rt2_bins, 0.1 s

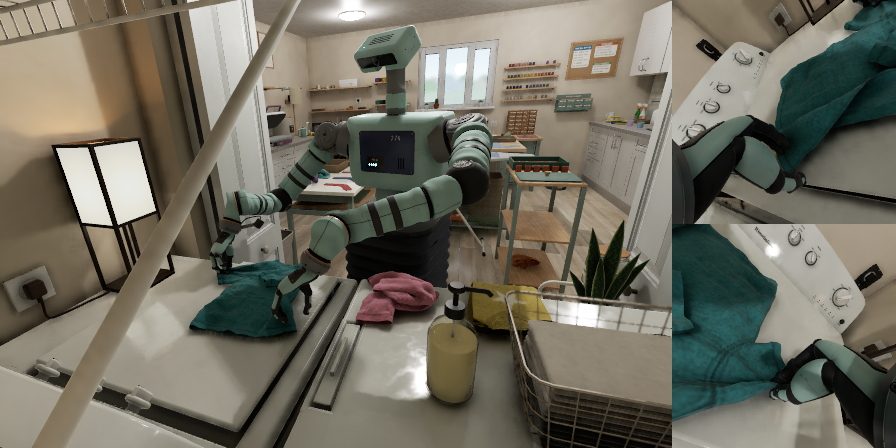R 519 -297 25, -1 0 -100, 100 4 -1, 0, tips 10 30 106, 18 38 104, 5 42 105. L 589 37 45, -1 0 -100, -82 58 1, 35, tips 13 -15 105, 18 -63 105, 4 -63 105. Base. Camera 1013 470 470, -76 -55 -35, -57 82 -6

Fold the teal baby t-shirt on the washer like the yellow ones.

0 128 128 128 128 128 128 255 128 128 128 128 128 128 128 128 128 128 128 125 128 129 129 142 128 128 128 128 128 128 128 128 128 128 128 128
